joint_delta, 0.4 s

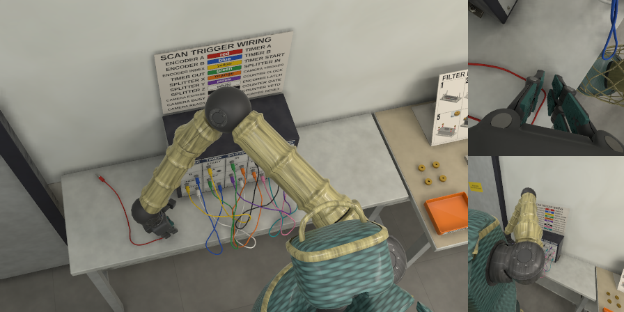R joints 114 -5 33 102 -64 -45 0, 627 41 37, -5 -24 -97, -98 18 0, 18. Torso joints 787. Base. Camera 11 340 1729, 36 -34 -87, -65 -76 3

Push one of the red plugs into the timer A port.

R533517521518517476487508 B500500500
